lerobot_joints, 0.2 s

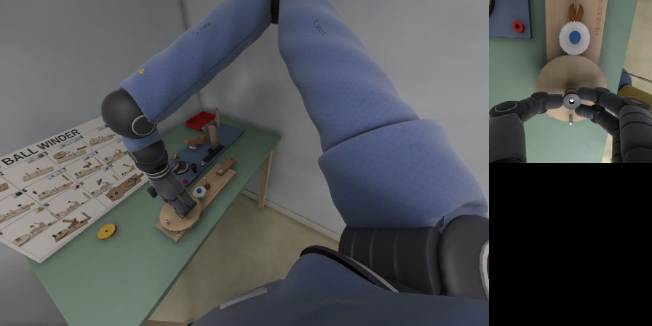R joints 117 16 -110 132 -64 12 -7, 498 33 66, -1 0 -100, -85 -52 0, 19, tips 0 -22 158, 15 20 160, -15 18 160. Torso joints 588. Base. Camera 129 -40 577, 63 -32 -70, -45 -89 0
{"j1.pos": 116.9, "j2.pos": 15.8, "j3.pos": -110.1, "j4.pos": 131.9, "j5.pos": -63.6, "j6.pos": 11.5, "j7.pos": -7.5, "grip.pos": 12, "thumb_x.pos": 0.0, "thumb_y.pos": -22.2, "thumb_z.pos": 158.4, "index_x.pos": 15.2, "index_y.pos": 19.7, "index_z.pos": 160.4, "middle_x.pos": -15.2, "middle_y.pos": 18.4, "middle_z.pos": 160.0, "t1.pos": 588.2, "forward.pos": 0.0, "left.pos": 0.0, "turn_left.pos": 0.0}

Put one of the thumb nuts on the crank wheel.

{"j1.pos": 116.3, "j2.pos": 16.2, "j3.pos": -109.6, "j4.pos": 131.9, "j5.pos": -64.2, "j6.pos": 11.4, "j7.pos": 17.0, "grip.pos": 3, "thumb_x.pos": 0.0, "thumb_y.pos": -15.6, "thumb_z.pos": 155.1, "index_x.pos": 15.2, "index_y.pos": 12.3, "index_z.pos": 157.2, "middle_x.pos": -15.2, "middle_y.pos": 13.0, "middle_z.pos": 156.8, "t1.pos": 588.8, "forward.pos": 0.0, "left.pos": 0.0, "turn_left.pos": 0.0}
